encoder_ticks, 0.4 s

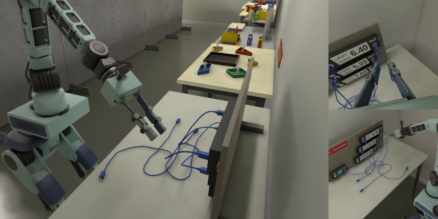R joints 39 7 22 119 84 0 94, 608 -181 285, 78 -21 -59, -27 -96 -1, 28. Torso joints 302. Base. Camera 845 -712 666, -32 82 -48, 93 38 2
2488,2133,2293,3405,3002,2047,3113,28,302,0,0,2048

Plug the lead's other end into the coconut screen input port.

2387,2099,2308,3528,3041,1815,3291,28,302,0,0,2048
